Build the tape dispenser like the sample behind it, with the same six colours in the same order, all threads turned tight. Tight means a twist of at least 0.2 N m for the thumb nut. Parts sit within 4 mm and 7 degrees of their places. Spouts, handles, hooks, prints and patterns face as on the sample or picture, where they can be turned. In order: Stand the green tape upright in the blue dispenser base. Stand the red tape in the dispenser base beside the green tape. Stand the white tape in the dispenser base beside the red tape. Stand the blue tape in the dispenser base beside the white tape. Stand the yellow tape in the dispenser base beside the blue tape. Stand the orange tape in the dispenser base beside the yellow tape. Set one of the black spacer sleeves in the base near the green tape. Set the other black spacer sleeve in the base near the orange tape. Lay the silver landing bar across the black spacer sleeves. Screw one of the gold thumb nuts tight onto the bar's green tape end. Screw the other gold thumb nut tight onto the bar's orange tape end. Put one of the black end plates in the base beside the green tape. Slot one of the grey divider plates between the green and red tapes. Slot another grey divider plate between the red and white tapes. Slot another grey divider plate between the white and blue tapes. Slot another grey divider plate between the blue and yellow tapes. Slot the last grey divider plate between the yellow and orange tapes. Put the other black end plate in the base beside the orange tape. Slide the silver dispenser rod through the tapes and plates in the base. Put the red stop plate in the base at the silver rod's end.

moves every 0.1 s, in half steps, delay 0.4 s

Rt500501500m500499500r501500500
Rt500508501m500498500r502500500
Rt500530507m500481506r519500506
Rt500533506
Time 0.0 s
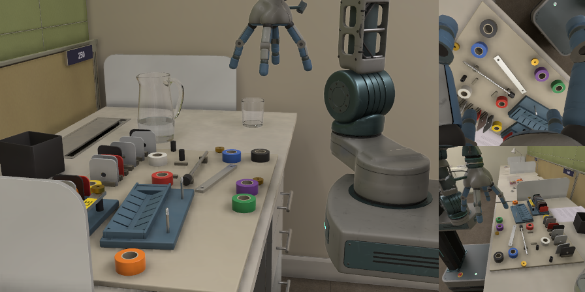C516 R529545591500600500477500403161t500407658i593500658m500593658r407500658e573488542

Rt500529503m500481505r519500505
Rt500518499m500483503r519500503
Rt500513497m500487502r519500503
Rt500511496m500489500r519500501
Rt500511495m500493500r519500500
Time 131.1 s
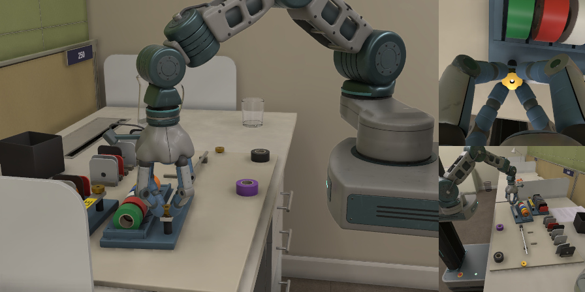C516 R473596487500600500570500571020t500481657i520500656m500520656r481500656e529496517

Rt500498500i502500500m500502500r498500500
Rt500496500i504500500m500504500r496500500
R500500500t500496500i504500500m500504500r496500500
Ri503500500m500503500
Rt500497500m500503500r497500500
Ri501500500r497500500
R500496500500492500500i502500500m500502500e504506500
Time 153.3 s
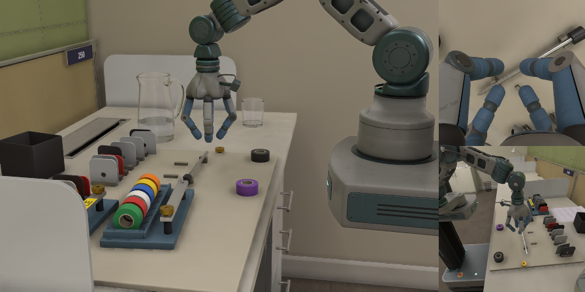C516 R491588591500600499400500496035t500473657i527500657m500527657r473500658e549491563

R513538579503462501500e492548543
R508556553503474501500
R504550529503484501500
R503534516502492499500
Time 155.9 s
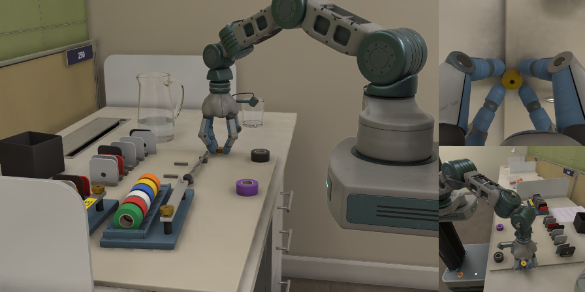C516 R497609628500600500420500440032t500475657i525500657m500525657r475500658e544511584

Rt500506497i488500494m500489495r512500494
Rt500510495i482500491m500483491r518500491
Rm500484492
Ri484500492
Rm500485493
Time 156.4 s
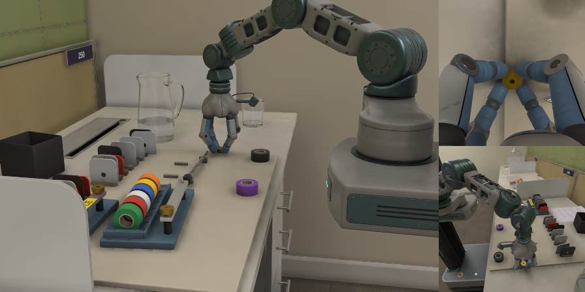C516 R497609628500600500420500440023t500480656i520500657m500521656r480500657e544511584

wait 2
R500456496500496500500
R496416486500490500500e517458479
R492406462500478500500e520448465
R487428436499462498500e512454458
R480458415499448498500
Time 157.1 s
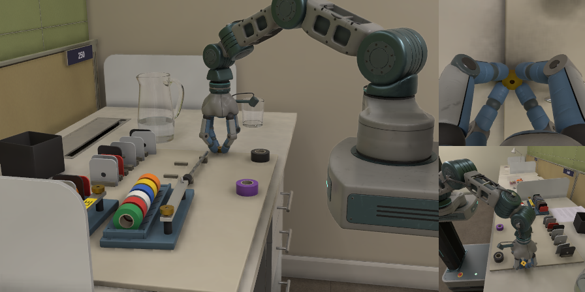C516 R497609628500600500420500440020t500481656i519500656m500520656r481500657e544511584

R479484402500438500500
R479498396500434500500
R479500396499434498500
R478500394497436499500
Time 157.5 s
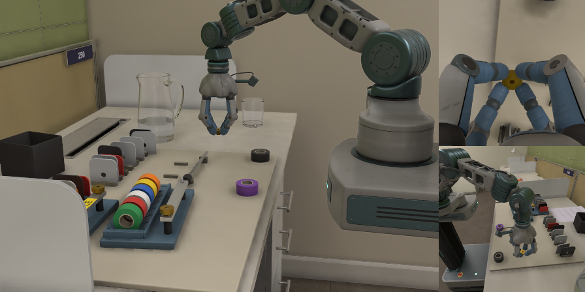C516 R495593620500600500431500428020t500481656i519500656m500520656r481500657e547501577

R478500394498436501500e497486453
R479500396500436500500e499492452
R480500395500434500500
R479500396497434499500
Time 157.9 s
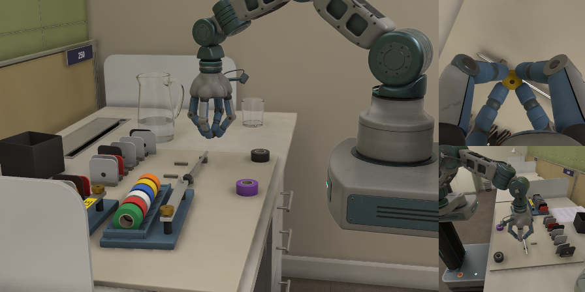C516 R491591599500600501471501404020t500481656i519500656m500520656r481500657e548494566

R479500396497436499500
R478498394500436500500
R480498393500436500500
R479500396500436500500e485498456
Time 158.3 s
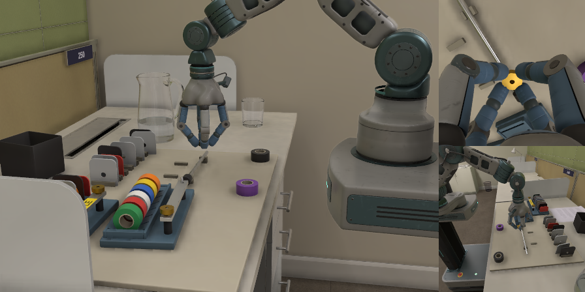C516 R486591577500600501518501402020t500481656i519500656m500520656r481500657e547491556

R478500399498436501500e484506459
R481500406498442501500
R483500420500450500500
R489500444500464500500
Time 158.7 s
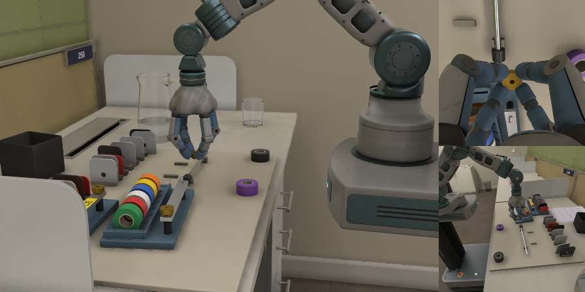C516 R482591554500600500562500421020t500481656i519500656m500520656r481500657e544489547

R493500464498478501500
R497498484498490501500
hold
hold
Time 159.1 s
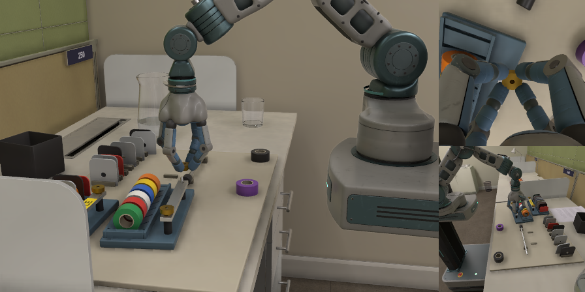C516 R478591534500600500589500454020t500481656i519500656m500520656r481500657e540489538

hold
R498502501
R498506501499500498500
R498510501
